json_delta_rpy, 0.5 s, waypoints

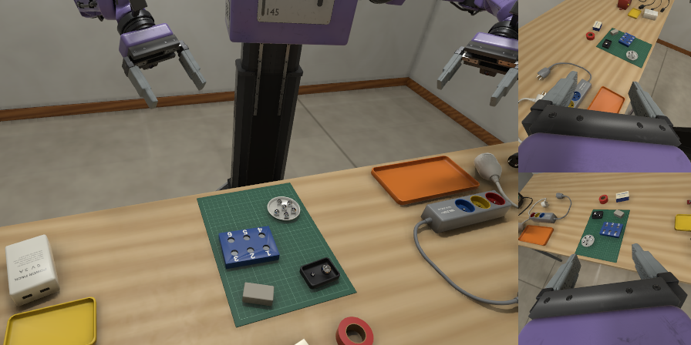R 458 -299 225, 65 49 -59, 55 -83 -8, 94. L 503 270 255, 50 -66 -56, -83 -55 -8, 94. Camera 1085 -268 543, -76 17 -63, 15 98 9

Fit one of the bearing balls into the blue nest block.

{"right": {"position": {"x": 38.0, "y": 126.9, "z": -77.9}, "rotation": {"roll": -8.0, "pitch": 6.5, "yaw": -5.5}, "grip": 0.83}, "left": {"position": {"x": 0.1, "y": 0.0, "z": 0.0}}}
